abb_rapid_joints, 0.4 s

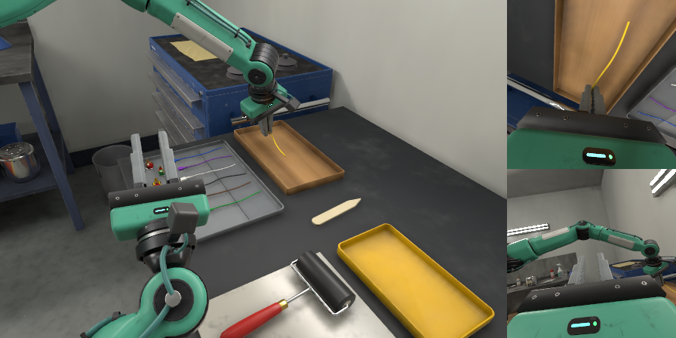R joints 45 -3 -50 75 -33 57 -86, 524 230 248, -34 81 48, 91 41 -5, 24. L joints -64 133 21 66 109 -53 139, 664 655 51, 8 33 -94, -75 -61 -27, 3. Torso joints 636. Camera 695 -151 483, -6 82 -57, 100 9 2
T_ROB_R: MoveAbsJ [45.0,-2.7,-50.3,75.3,-32.8,57.3,-85.7], vmax, fine, tool0;
T_ROB_R: g_MoveTo 23.7;
T_ROB_L: MoveAbsJ [-64.3,133.0,20.9,65.5,108.8,-53.1,139.0], vmax, fine, tool0;
T_ROB_L: g_MoveTo 3.5;
Set_torso [635.5];

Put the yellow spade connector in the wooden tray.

T_ROB_R: MoveAbsJ [45.0,-2.6,-50.3,75.4,-32.8,57.2,-85.6], vmax, fine, tool0;
T_ROB_L: MoveAbsJ [-65.4,135.6,15.3,66.2,111.6,-46.7,141.4], vmax, fine, tool0;
T_ROB_L: g_MoveTo 0.4;
Set_torso [634.4];
